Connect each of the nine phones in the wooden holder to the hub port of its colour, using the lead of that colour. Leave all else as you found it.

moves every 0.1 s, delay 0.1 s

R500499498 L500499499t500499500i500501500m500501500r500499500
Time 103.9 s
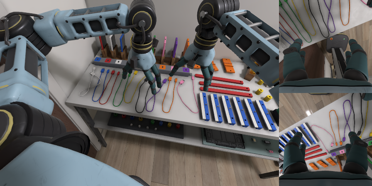C551 R546587339500600500418500557112t519434631i519566631m481566631r481434631e569544267 L501589337500600500582500442112t519566631i519434631m481434631r481566631e426544331

R504499494 Lt500488500i500512500m500512500r500488500
R509499487
R517500478 Lt500489500i500511500m500511500r500489500
R524500469 Lt500489500i500511500m500511500r500489500
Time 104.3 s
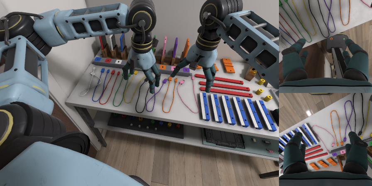C551 R549587336500600500418500557112t519434631i519566631m481566631r481434631e576545265 L501589337500600500582500442093t519554631i519445631m481445631r481555631e426544331

R530500462 Lt500489500i500511500m500511500r500489500
R533499457 Lt500489500i500511500m500511500r500489500
R535499455 Lt500489500i500511500m500511500r500489500
R535499454 Lt500489500i500511500m500511500r500489500
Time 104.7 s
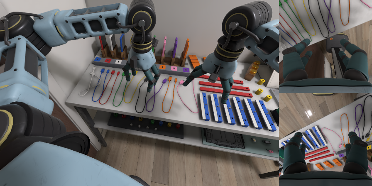C551 R560587323500600501418500557112t519434631i519566631m481566631r481434631e593547255 L501589337500600500582500442068t519541631i519457631m481457631r481543631e426545331

R536499454e540497460 Lt500489500i500511500m500511500r500489500
R536499454e536495458 Lt500488500i500511500m500511500r500489500
R533499457e531496458 Lt500488500i500512500m500512500r500488500
R529500462 Lt500488500i500512500m500512500r500488500
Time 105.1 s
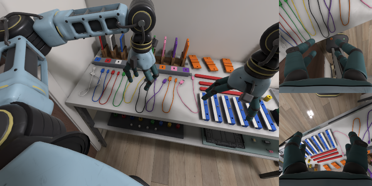C551 R572587307500600501418500557112t519434631i519566631m481566631r481434631e607546240 L501589337500600500582500442042t519527632i519469632m481469632r481531632e425544331

R523499470 Lt500494499i500512499m500512499r500488499
R517499478 Lt500496499i500506499m500506499r500494499
R510500486
R505500493 Lt500494499i500507498m500507498r500493498
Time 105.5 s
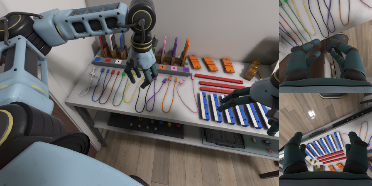C551 R579587299500600500418500557112t519434631i519566631m481566631r481434631e612547231 L501588337500600500582500442025t519520631i519479631m481479631r481521631e425544332

Lt500501500i500501500m500501500r500499500
Lt500496499i500509498m500509498r500491498
Lt500502501i500499501m500499501r500501501
hold
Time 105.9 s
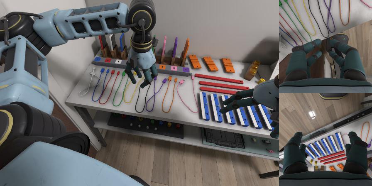C551 R579587298500600500418500557112t519434631i519566631m481566631r481434631e612547231 L501588337500600500582500442017t519517630i519484630m481484630r481516630e426544332

hold
R500499498 L500499498
L500499497
R500499498
hold
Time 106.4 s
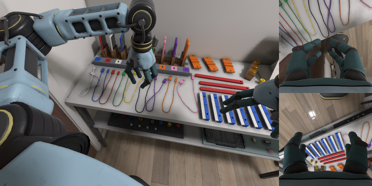C551 R579587298500600500418500557112t519434631i519566631m481566631r481434631e612547230 L501588337500600500582500442022t519519631i519481631m481481631r481519631e426544332

hold
hold
R500496499e500498500 L500497499e501497501
R500492499e500493500 L500492499e501492501
R499486498e500487500 L500486499e500485500
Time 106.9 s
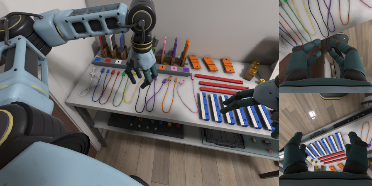C551 R579587298500600500418500557112t519434631i519566631m481566631r481434631e612547230 L501589337500600500582500442022t519519631i519481631m481481631r481519631e426545332

R499482498e500482500 L499481499e501481500
R500476498e500478501 L499475499e501478500
R500471499e499474501 L500471499e502475501
R500471499e499474501 L500471499e502475501
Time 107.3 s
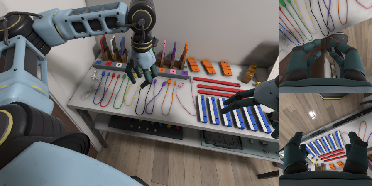C551 R579586298500600500418500558112t519434631i519566631m481566631r481434631e612546230 L501588337500600500582500442022t519519631i519481631m481481631r481519631e426544332

R500473499e499475501 L500473498e502475501
R500473499e500475501 L500473498e501475501
R500473499e500475501 L500473499e501474500
R500475499e500476501 L500475499e501476500
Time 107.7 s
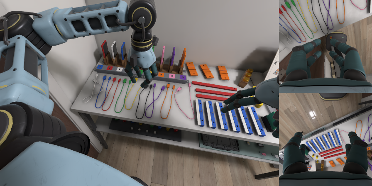C551 R579585298500600500418500557112t519434631i519566631m481566631r481434631e612546231 L501587337500600500582500442022t519519631i519481631m481481631r481519631e426544332

R500478499e500479501 L499478499e501478500
R499479499e500479501 L500479499e501478501
R499475498e500476501 L500475499e501475501
R500473498e500473500 L500472499e501473501
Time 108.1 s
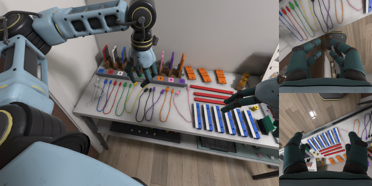C551 R579585298500600500418500557112t519434631i519566631m481566631r481434631e612546231 L501587337500600500582500442022t519519631i519481631m481481631r481519631e426544331

R500472498e500472500 L499471498e501473500
R500476499e500476500 L499476498e501476500
R500477499e500478501 L500478498e501478501
R500476499e500477501 L500477499e502477501
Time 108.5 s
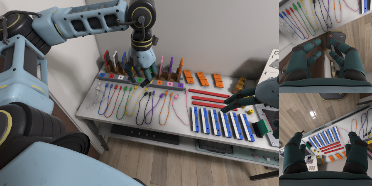C551 R579585298500600500418500558112t519434631i519566631m481566631r481434631e612546231 L501587337500600500582500442022t519519631i519481631m481481631r481519631e426544332

R500473499e500474501 L500473499e502474501
R500472498e500473501 L500471499e501472500
R500475498e500475500 L500474498e501474500
R500478498e500478501 L500478498e501477501
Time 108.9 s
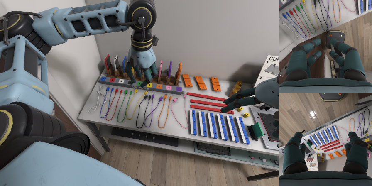C551 R579585298500600500418500557112t519434631i519566631m481566631r481434631e612546230 L501587337500600500582500442022t519519631i519481631m481481631r481519631e426544331

R500476499e500477501 L500476499e501477501
R499473499e500474501 L500473499e501474501
R499473499e500473501 L500472499e501473500
R499475498e500475501 L499475498e501475500
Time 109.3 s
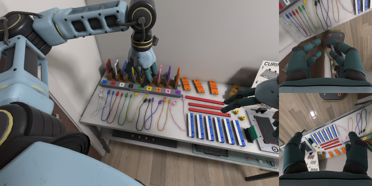C551 R579585298500600500418500557112t519434631i519566631m481566631r481434631e612546230 L501587337500600500582500442022t519519631i519481631m481481631r481519631e425544331

R500479498e500478500 L499480498e501477500
R500485499e500482500 L500485499e501481501
R500492499 L500491499
R500496499
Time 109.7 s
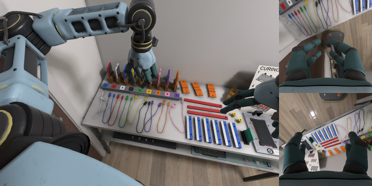C551 R579587298500600500418500557112t519434631i519566631m481566631r481434631e612547230 L501589337500600500582500442022t519519631i519481631m481481631r481519631e425545332

hold
hold
hold
L502500497499499499500
L505502493496498498500
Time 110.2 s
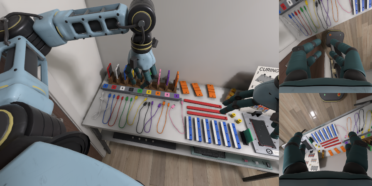C551 R579587298500600500418500557112t519434631i519566631m481566631r481434631e612547230 L501589337500600499582500443022t519519631i519481631m481481631r481519631e425545331

L510505488492495495500
L516508481488492493500e505511503
L522510475483489491500e504514503
L528510470477486489500e506519504
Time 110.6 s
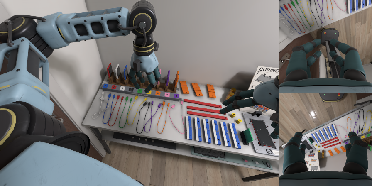C551 R579587298500600500418500557112t519434631i519566631m481566631r481434631e612547230 L506591331508599486586486451022t519519631i519481631m481481631r481519631e426547332

L533508465472481488500e504522503
L537504462466477487500e503526501
L540499462460472488500e503530500
L542492466454468489500e500534497
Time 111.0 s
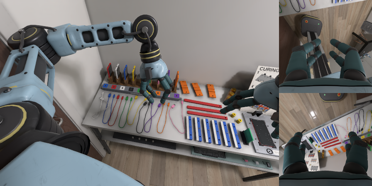C551 R579587298500600500418500557112t519434631i519566631m481566631r481434631e612547230 L520593318529584455591461485022t519519631i519481631m481481631r481519631e428556333

L543486474449463492500e500536495
L543482486444460495500e497541491
L542481500440458497500e495542488
L539484515438456499500e492544483
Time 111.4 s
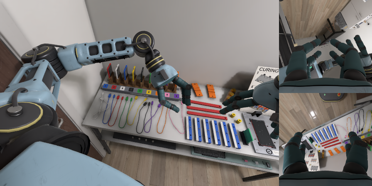C551 R579587298500600500418500557112t519434631i519566631m481566631r481434631e612547230 L536587311561543434579468552022t519519631i519481631m481481631r481519631e427569330

L534491529438455500500e491544479
L528500538440455500500e489544474
L521508544442455499500e488544469
L513510549440453497500e488544464
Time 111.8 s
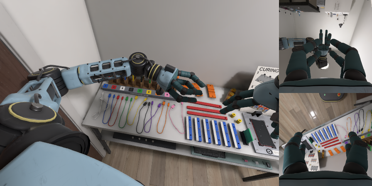C551 R579587298500600500418500557112t519434631i519566631m481566631r481434631e612547230 L548584323592502460538524589022t519519631i519481631m481481631r481519631e424584322

L504508552434452494500
L494508554427453492500
L483517555420455492500
L470533555414458492500e504539454
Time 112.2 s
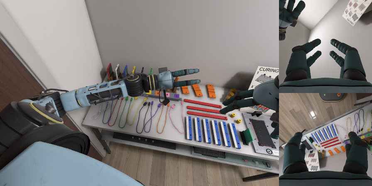C551 R579587298500600500418500557112t519434631i519566631m481566631r481434631e612547230 L548587345597487523500588548022t519519631i519481631m481481631r481519631e421598309

L454552552411460491500e506537449
L438569544411461490500e505533445
L425579530415460489500e503527443
L419581514423460489500e503520444
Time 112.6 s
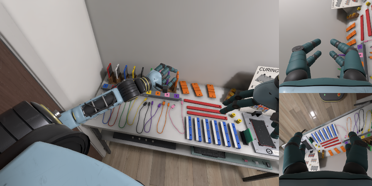C551 R579587298500600500418500557112t519434631i519566631m481566631r481434631e612547230 L528609363575527560512584446022t519519631i519481631m481481631r481519631e421609291

L419575498432462490500e503515448
L425565487442466492500e503510454
L435553479452470494500e502506462
L447540477462475496500e502503469
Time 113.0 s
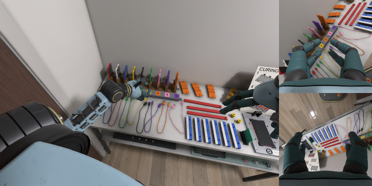C551 R579587298500600500418500557112t519434631i519566631m481566631r481434631e612547231 L501634360556564552549525417022t519519631i519481631m481481631r481519631e421613274

L459529479471481498500e502502477
L472519484480487499500
L484510490
L494503495496497500500
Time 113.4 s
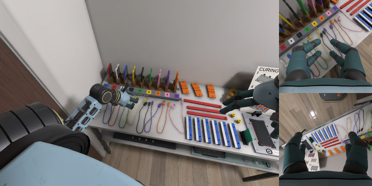C551 R579587298500600500418500557112t519434631i519566631m481566631r481434631e612547231 L489643355549576542564501423022t519519631i519481631m481481631r481519631e421613267

L498500498
hold
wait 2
B505500504
B513500510
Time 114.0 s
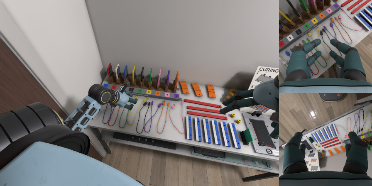C551 R579587298500600500418500557112t519434631i519566631m481566631r481434631e613547232 L489643354549576542565500424022t519519631i519481631m481481631r481519631e421613267

B522501517
B530502523
B538502529
B544503534
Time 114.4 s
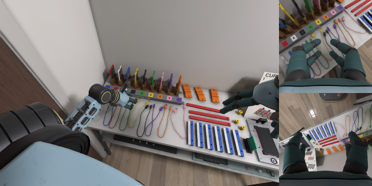C551 R580587299500600500418500558112t519434631i519566631m481566631r481434631e614547235 L489643355549576542565500424022t519519631i519481631m481481631r481519631e422613270

B549503539
B552504541
B554504543
L499500499 B555504543
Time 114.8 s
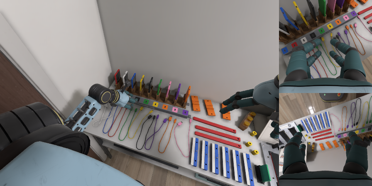C551 R579587298500600500418500557112t519434631i519566631m481566631r481434631e613547236 L489643355549576542565500424022t519519631i519481631m481481631r481519631e422613269

B554504543
B552504541
B548503538
B543502533
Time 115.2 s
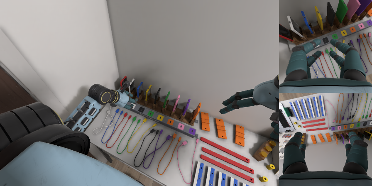C551 R579587298500600500418500557112t519434631i519566631m481566631r481434631e613547234 L488643354549577542565500424022t519519631i519481631m481481631r481519631e421613267

B536502528
B529502523
B520501517
B512500509
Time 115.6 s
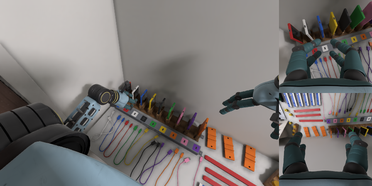C551 R579587297500600500418500557112t519434631i519566631m481566631r481434631e612547231 L488643353549577542565500424022t519519631i519481631m481481631r481519631e420613266

hold
hold
hold
hold
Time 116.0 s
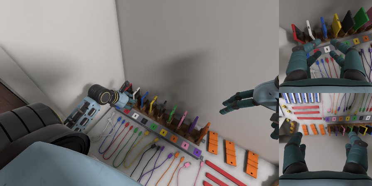C551 R579587298500600500418500557112t519434631i519566631m481566631r481434631e612547230 L488643354549576542565500424022t519519631i519481631m481481631r481519631e421613267

hold
hold
Le485491509
Le467479521
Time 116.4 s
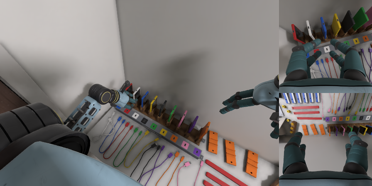C551 R579587298500600500418500558112t519434631i519566631m481566631r481434631e612547230 L489643354549576542565500424022t519519631i519481631m481481631r481519631e420612267

Le455468532
Le456461538
Le461457540
Le467453542
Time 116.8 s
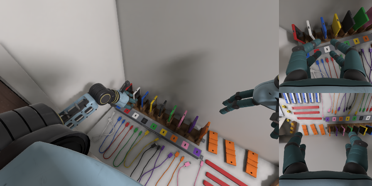C551 R579587298500600500418500557112t519434631i519566631m481566631r481434631e612547231 L489643354549576542565500424022t519519631i519481631m481481631r481519631e405600280

L500499499e474451542
Le481450542
L499500499500500499500
hold
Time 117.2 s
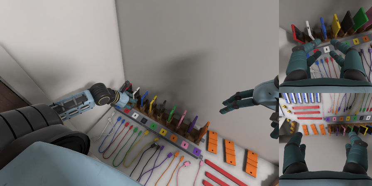C551 R579587298500600500418500557112t519434631i519566631m481566631r481434631e611547231 L488643354549576542565500424022t519519631i519481631m481481631r481519631e400594285

hold
hold
hold
hold
Le508513491
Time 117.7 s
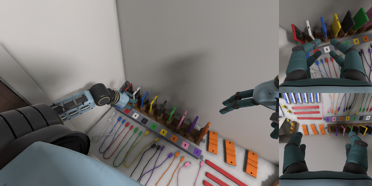C551 R579587298500600500418500557112t519434631i519566631m481566631r481434631e612547231 L489643354549576542565500424022t519519631i519481631m481481631r481519631e401594285

Le518526479
Le527535471
Le533536469
Le538534470
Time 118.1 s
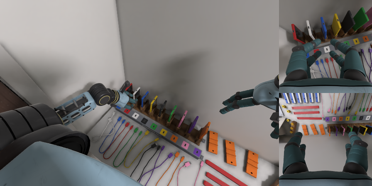C551 R579587298500600500418500557112t519434631i519566631m481566631r481434631e612547231 L489643354549576542565500424022t519519631i519481631m481481631r481519631e409604276

Le542531472
Le542526475
hold
hold
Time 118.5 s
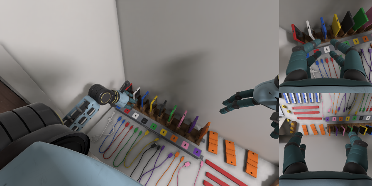C551 R579587298500600500418500557112t519434631i519566631m481566631r481434631e612547231 L489643354549576542565500424022t519519631i519481631m481481631r481519631e421613267

hold
hold
L500500499
L504501498500501498500
